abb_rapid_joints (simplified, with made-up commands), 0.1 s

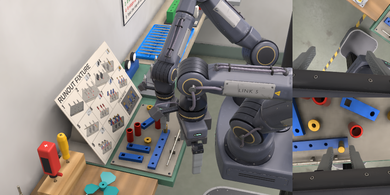R joints -21 52 23 105 -46 50 77, 368 47 871, 0 0 -100, -2 -100 0, 34. L joints -23 -31 -33 110 -36 93 16, 209 415 1110, 0 0 -100, 42 -91 0, 110. Torso joints 516. Base. Camera 102 1078 1775, 25 -76 -59, -96 -28 -4
T_ROB_R: MoveAbsJ [-20.9,51.8,22.8,105.2,-46.4,49.8,76.9], v10, fine, tool0;
T_ROB_R: g_MoveTo 33.7;
T_ROB_L: MoveAbsJ [-23.4,-30.9,-32.8,110.3,-36.2,93.3,16.2], v10, fine, tool0;
T_ROB_L: g_MoveTo 110.0;
Set_torso [516.4];
Set_base [0.0,0.0,0.0];

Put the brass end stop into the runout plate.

T_ROB_R: MoveAbsJ [-20.7,54.0,22.0,105.3,-48.6,47.9,78.5], v150, fine, tool0;
Set_base [0.1,-0.1,0.0];
